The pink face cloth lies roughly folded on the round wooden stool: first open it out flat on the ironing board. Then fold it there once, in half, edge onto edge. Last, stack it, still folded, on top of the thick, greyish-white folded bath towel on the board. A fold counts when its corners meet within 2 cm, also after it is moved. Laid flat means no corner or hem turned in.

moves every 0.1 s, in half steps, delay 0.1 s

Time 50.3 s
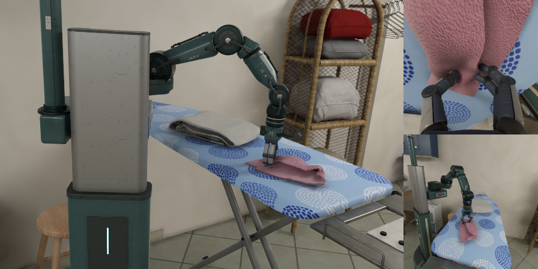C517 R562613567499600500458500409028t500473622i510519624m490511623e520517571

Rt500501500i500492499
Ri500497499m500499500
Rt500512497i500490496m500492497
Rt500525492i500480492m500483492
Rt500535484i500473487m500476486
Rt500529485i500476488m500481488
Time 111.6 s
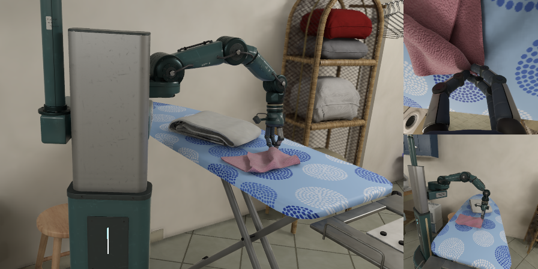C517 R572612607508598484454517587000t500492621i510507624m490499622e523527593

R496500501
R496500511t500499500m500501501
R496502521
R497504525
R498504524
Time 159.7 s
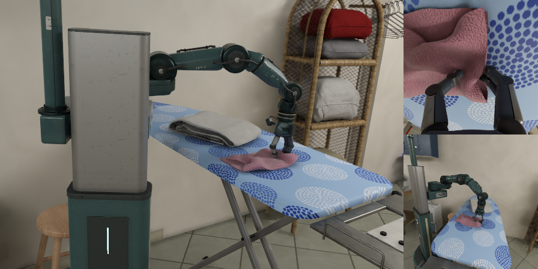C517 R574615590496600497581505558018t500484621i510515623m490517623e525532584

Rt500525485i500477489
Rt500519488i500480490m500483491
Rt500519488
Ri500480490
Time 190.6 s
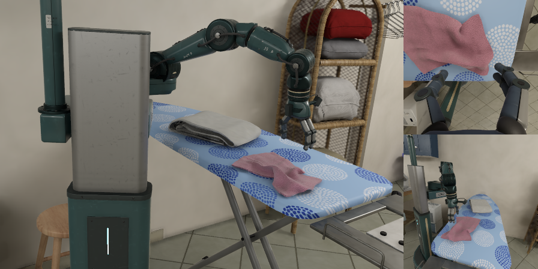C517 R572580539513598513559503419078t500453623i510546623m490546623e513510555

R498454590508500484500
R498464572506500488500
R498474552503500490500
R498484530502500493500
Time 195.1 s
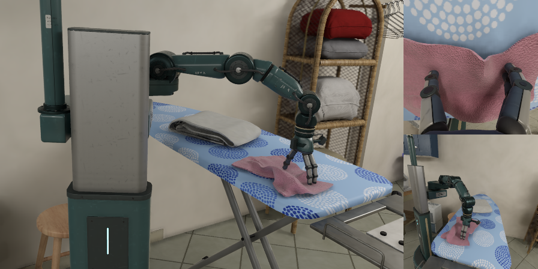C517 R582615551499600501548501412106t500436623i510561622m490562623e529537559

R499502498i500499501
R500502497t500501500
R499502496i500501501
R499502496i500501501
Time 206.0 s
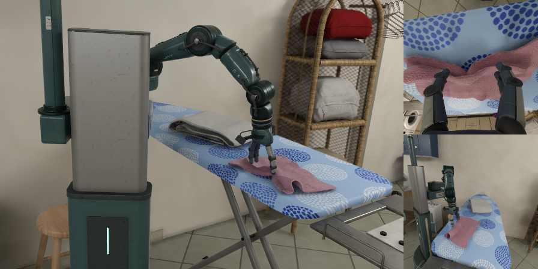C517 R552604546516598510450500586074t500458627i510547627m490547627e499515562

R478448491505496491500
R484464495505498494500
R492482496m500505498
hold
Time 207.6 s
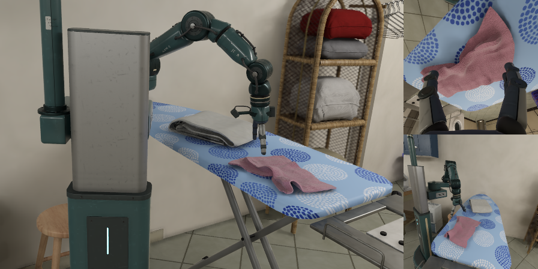C517 R551594558509599505510494599106t500436622i510563623m490563623e498509572

R506504544497562512500
R504510545497562510500
R504520545499562508500
R501532544501562504500
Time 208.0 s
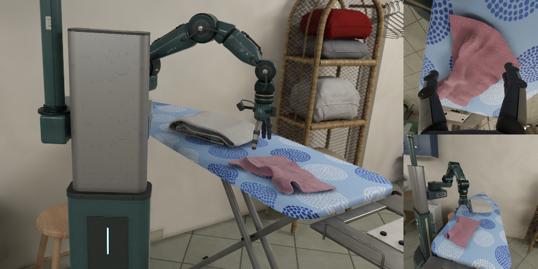C517 R552595568501600500554500584106t500436622i510563623m490563623e502512578

R500538543500562500500
R498538540500556500500
R498538534500546500500
R498536524500536500500
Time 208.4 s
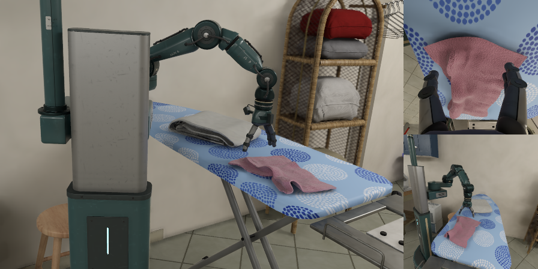C517 R552604577499600500585501553106t500436622i510563623m490563623e505517582

R498532514502524499500
R498532507502512499500
R498532504500506500500
R498528501
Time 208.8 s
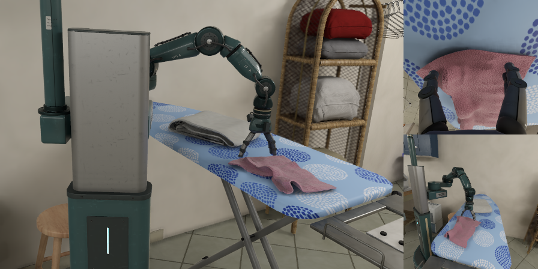C517 R552612580499600500592501539106t500436622i510563623m490563623e507521583

R499522498
R497512500
hold
hold
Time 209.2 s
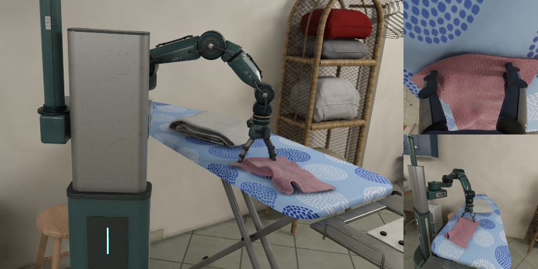C517 R553615580500600500592500538106t500436622i510563623m490563623e508523583

hold
R491504512500494500500e489506509
R484504525500490500500
R477504533498490501500
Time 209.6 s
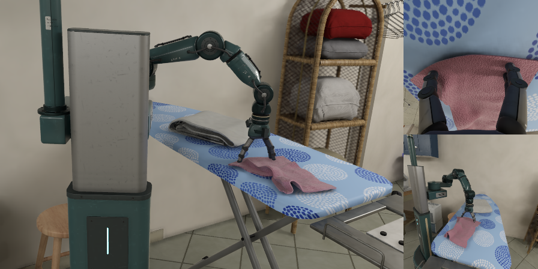C517 R551615583500600500591500542106t500435622i510564623m490564623e506523585

R477504536498490501500t500501501m500498501
R475504537501488502500i500498501
R475504537501486502500t500502501m500497501
R477504536501488502500
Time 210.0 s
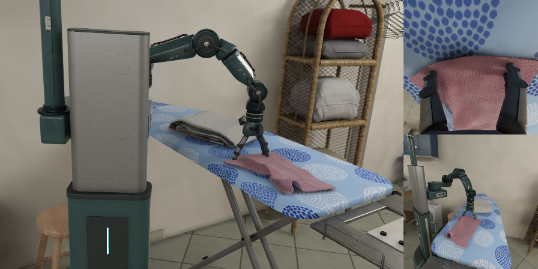C517 R547615590500600500587500549106t500435622i510564623m490564623e503522589

R478504537500488500500t500503501
R477504538498488501500m500497501
R477502536500488503500
R482488529501490502500t500503501
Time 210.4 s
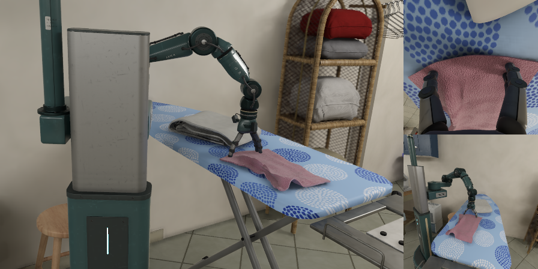C517 R543615597500600500584500555106t500436622i510563623m490563623e500521593

R486470518500494500500i500498500
R493450508500496500500t500501500i500499500
R497436500t500499500i500501500m500501500
R502428486
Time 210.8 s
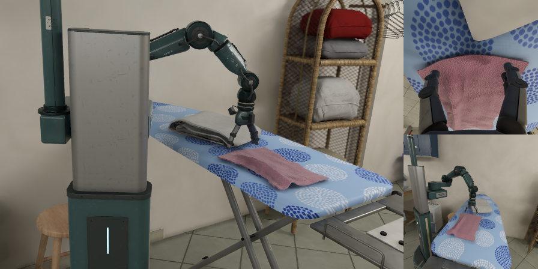C517 R542607600500600500581500559106t500438623i510561623m490561624e497516595

R508422471i500501500
R512410460t500499500m500501500
R516402455501500502500
R514406456
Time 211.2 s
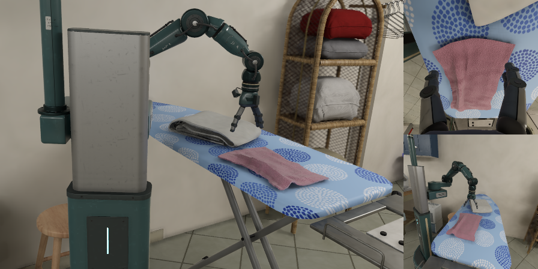C517 R544586593500600500581500559106t500436622i510563623m490563623e492505590

R511418461
R508438471
R505460481
R503480490
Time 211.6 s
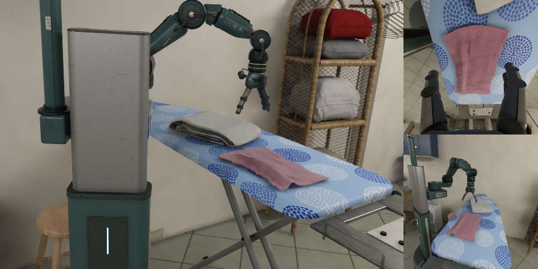C517 R546572586500600501581500559106t500436622i510563623m490563623e491500587

hold
hold
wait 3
R498500497
hold
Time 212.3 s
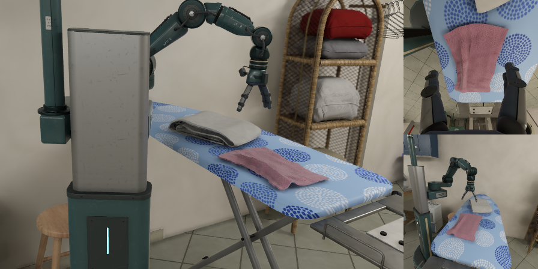C517 R547571586499600500581500559106t500436622i510563623m490563623e491500587

hold
hold
R503506488t500509500i500491500m500491500
R506514475t500512500i500488500m500488500
R508520468500502500500t500510499i500490499m500490499
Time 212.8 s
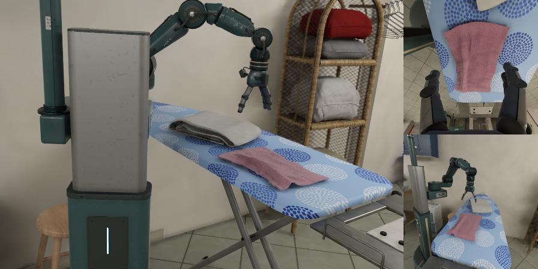C517 R547573583500600500581500559097t500444623i510555624m490555624e492501585

R509522465t500508499i500491499m500490499
R508522464t500507499i500490499m500489499
R508522464500502500500t500507500i500488500m500488500
R509520465t500506500i500488500m500488500
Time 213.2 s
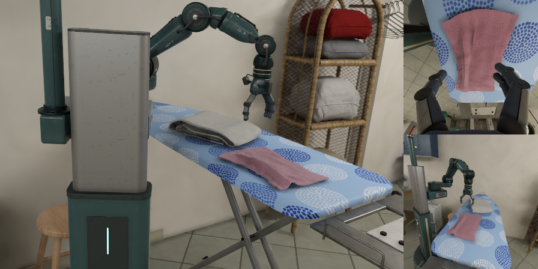C517 R549577577499600500582500558077t500452622i510544623m490544623e495502583

R509520465499502498500t500507500i500488500m500487500
R509522465t500507500i500488500m500488500
R509522465t500508500i500495500m500495500
R509522465t500508500i500495500m500496500e512520483
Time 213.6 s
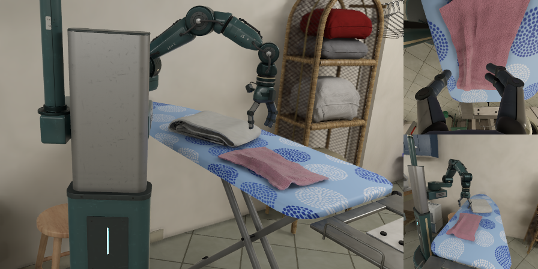C517 R552583568500600500582500557054t500461622i510530623m490529623e499505578

R507522467500502500500t500509500
R507522467t500502500i500499500m500499500
R509524465500502497500t500508499i500492499m500492499
R510534467t500503500i500499500m500499500
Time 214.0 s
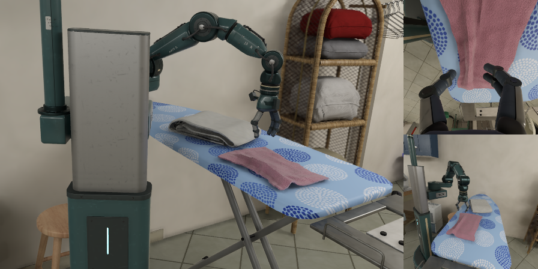C517 R554588561500600500583500556046t500468622i510528623m490528623e502509574

R510546464t500508499i500495499m500495499
R514560459502500499500t500501500i500502500m500502500
R516570455
R512564460500500497500
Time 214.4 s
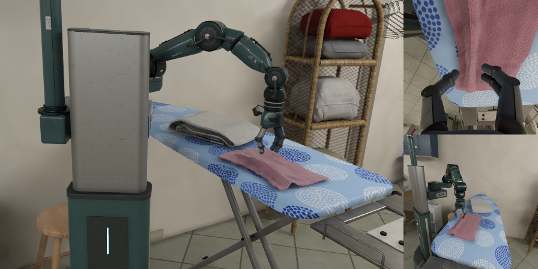C517 R558601551500600501583499555038t500473622i510525623m490525623e509518567

R508550471
R503540485500500497500
R501534494
R499530498
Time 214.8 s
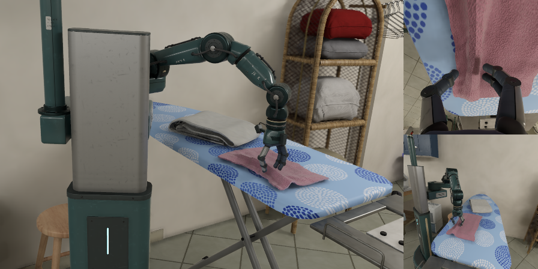C517 R559611547502600502583498555039t500472622i510526623m490526623e512523564

R498526501
R497514502
R497504502
hold
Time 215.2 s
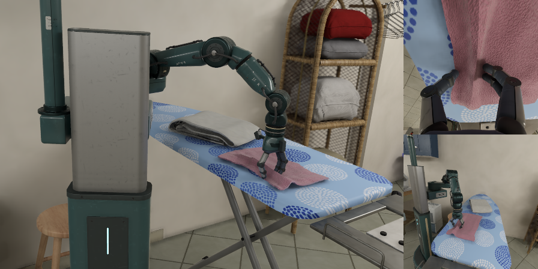C517 R559615547502600501583497555039t500472622i510526623m490526623e513526563

Ri500501501m500501501
Rt500495501i500505501m500506501
R500502503t500485500i500516500m500516500
Rt500473499i500527499m500528499
R500504503t500463496i500536496m500536496
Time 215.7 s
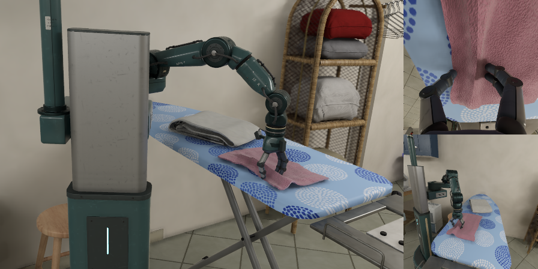C517 R560615547502600501583497555063t500461622i510539623m490539624e513526563

R501504504500498500500t500463493i500536493m500536493
Rt500476493i500525493m500527492
R501500502t500491496i500502500m500502500
R501498502500500500500t500501500i500490505m500489505
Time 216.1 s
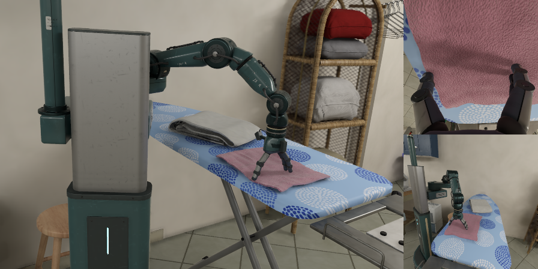C517 R560615548502600501583498556106t500428617i510572618m490574618e514527563

R500498503t500506503i500488505m500486505
R501498504t500509505m500492503
R502498503500498500500t500509505m500495502
R502500503t500508503i500497501
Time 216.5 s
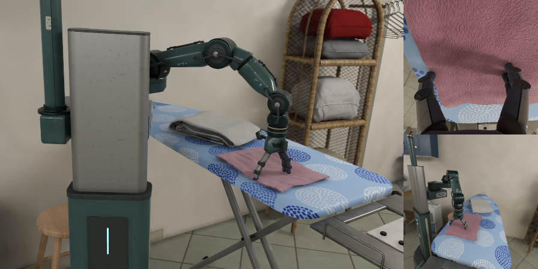C517 R561615548501600501582498557106t500435620i510561623m490561623e514527563

Rt500507503i500497501
R501502504i500499500
R501502504t500505502i500499500m500499500
R501502504500498500500t500506502m500499500
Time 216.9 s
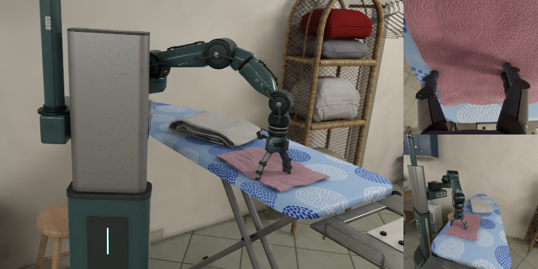C517 R562615549501600501582499557106t500437622i510559623m490559624e515527564

R501502504i500500501
R502502506t500506502
R502502506
R501502504m500501500
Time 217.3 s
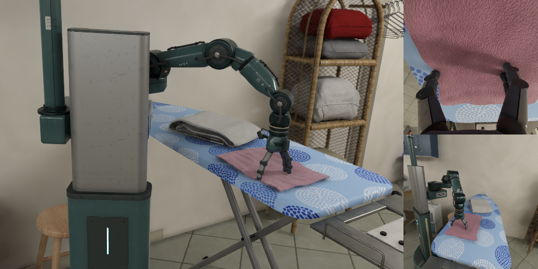C517 R562615549501600501582499558105t500439622i510560624m490558624e515527564

R502502503
R502504503
R501504504500498500500t500503501i500500499
R501502504m500501499
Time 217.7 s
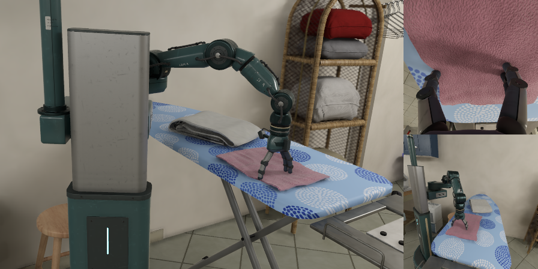C517 R563615550501600501581499558105t500440622i510559624m490559623e516528564

R502502506
hold
Rt500503501i500501500m500501500
R498502501
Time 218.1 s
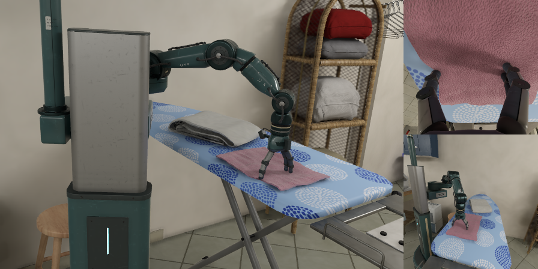C517 R563615550500600501581499558106t500440622i510560623m490560623e516528565

Ri500501500
R498500501t500502501
R498486501
R498468501
R498450504502508499500t500499500
R499440506502518499500t500498499
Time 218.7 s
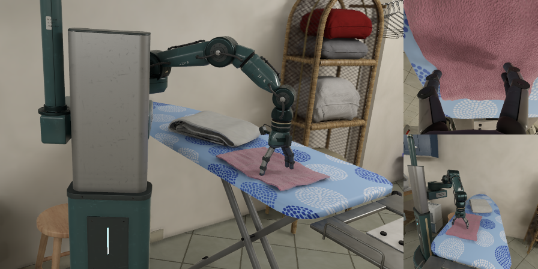C517 R564608551501600501583499556105t500441623i510561623m490561623e515524565

R501442512504534499500i500499500m500499500
R505448516509550495500
R506448518510560493500
R506448518511564494500
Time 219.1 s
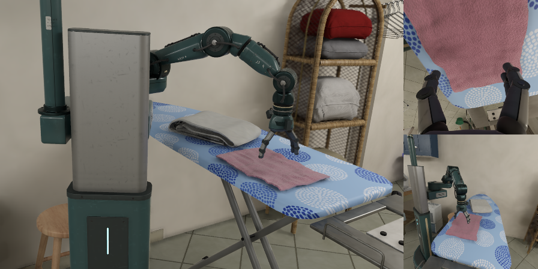C517 R565596554505600505597494524105t500440622i510559623m490559623e511517567

R505448519511564494500e480482510
R505446519511564494500
R506446521515564496500
R507448520518564497500
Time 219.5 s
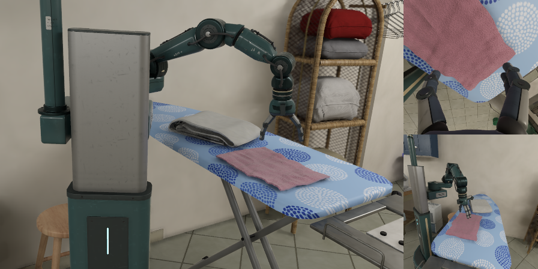C517 R567585558513599510596490475105t500440622i510559623m490559623e507512569

R506448518517564499500
R506448518517562499500
R506452518517556499500
R504458515516550498500
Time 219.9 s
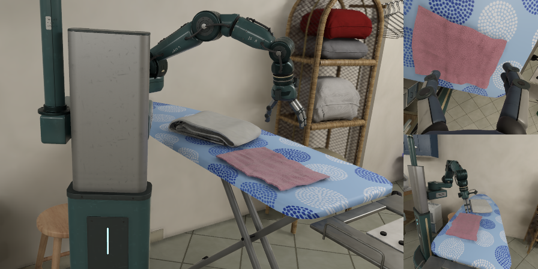C517 R569573562520597516574496433105t500440622i510559623m490559623e503507570

R501468512512538499500
R499478508507526500500
R501490504
hold
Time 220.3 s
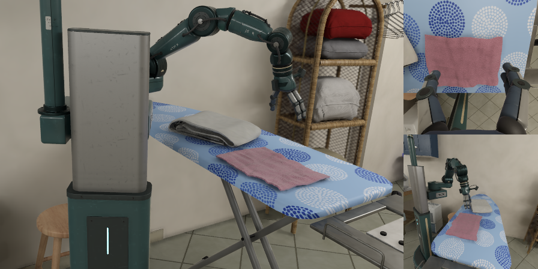C517 R569569564524596517559500419105t500440622i510559623m490559623e501505571

R497500500500500500500
hold
R496500498t500504500i500495500m500495500
R497510490500500503500t500512500i500488500m500488500
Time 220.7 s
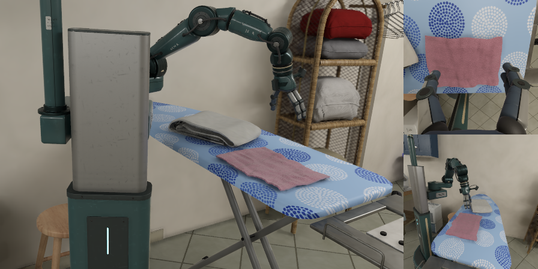C517 R569569564524596517559500419103t500441622i510558623m490558623e501505571

R496522478498502504500i500488500m500488500
R493540462496502508500t500509500i500488500m500489500
R490556447494500512500t500506500i500488500m500488500
R488568436493500513500t500505500i500488500m500488500
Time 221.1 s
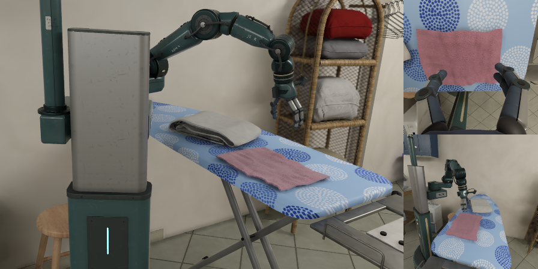C517 R569576558519597515558501418078t500452623i510545623m490545623e504507568

R488576429491502515500t500505500i500488500m500488500
R487580424489502516500t500507499i500489500m500489500
R487580424489502516500t500508500i500495500m500495500
R486574433491502515500t500509500i500496500m500495500
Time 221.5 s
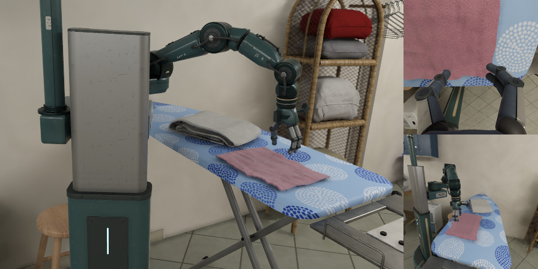C517 R566595539506600507557503418056t500460622i510531623m490531623e513518557

R489564443494502512500t500509500
R492552461496500508500t500499500m500498500
R494542479496500505500t500507499i500491499m500492499
R495536491t500504500i500499500m500499500
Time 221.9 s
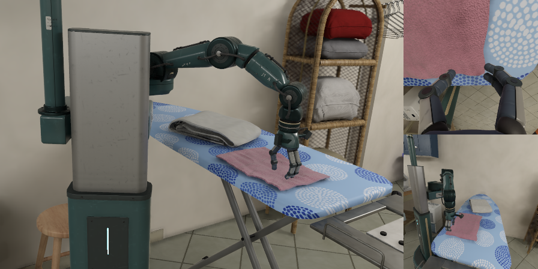C517 R564607530499600504556504417048t500466623i510529623m490528623e517525551

R496532495t500509499i500495499m500495499
R497528500t500502500i500503500m500503500
R498526501
R498516501
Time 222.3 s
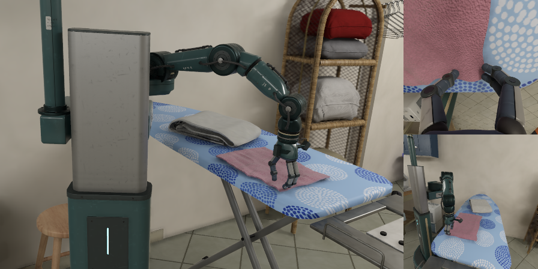C517 R564614529498600504556504417038t500472622i510526623m490526623e519530550

Rt500499500
Rt500499500i500503501m500503501
Ri500504501
Rt500504500i500498501m500498501
Ri500496501m500496501
Rt500505500
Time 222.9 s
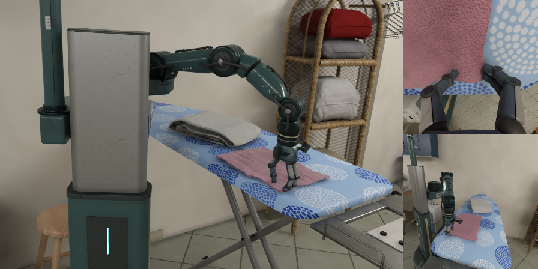C517 R564615529499600503556503417039t500472622i510525622m490525623e519531550

Rt500505500i500496500m500496500
Rt500505500i500495500m500495500
Rt500505500
Rt500505500i500496500m500496500
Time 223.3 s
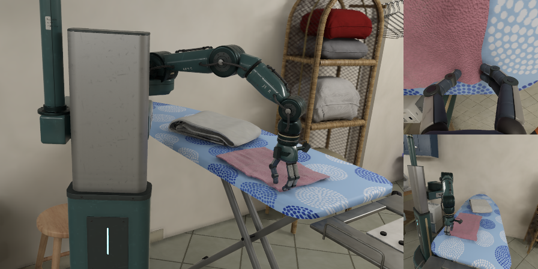C517 R564615529499600503556503417028t500478622i510521623m490521623e519531550

Rt500505500i500496500m500496500
Rt500505500i500496500m500496500
Rt500505500i500496501m500496501
Rt500505500i500496501m500496501
